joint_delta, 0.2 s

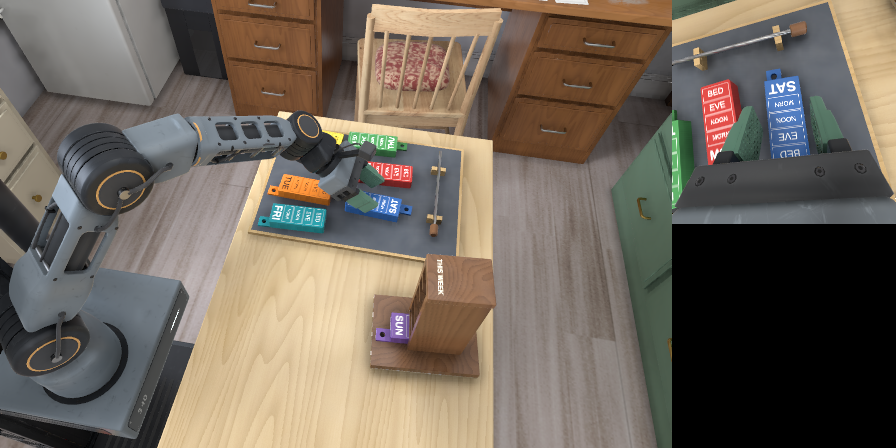R joints -49 35 85 117 -45 94, 546 378 61, 78 -7 -63, -8 -100 1, 54. Torso joints 362. Base. Camera 567 -211 809, -8 56 -83, 99 17 1

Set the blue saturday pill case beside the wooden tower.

R499517511475511536485 B500500500
